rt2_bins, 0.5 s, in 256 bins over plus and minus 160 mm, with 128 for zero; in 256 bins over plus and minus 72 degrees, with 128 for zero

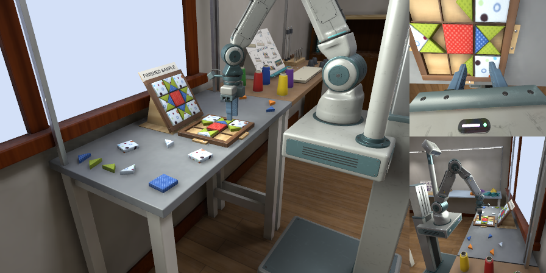R 399 156 901, 0 1 -100, 17 -99 -1, 43. Base. Camera -170 1061 1300, 56 -72 -41, -80 -60 -4

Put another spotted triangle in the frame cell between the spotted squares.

0 189 47 131 128 128 177 155 128 128 128
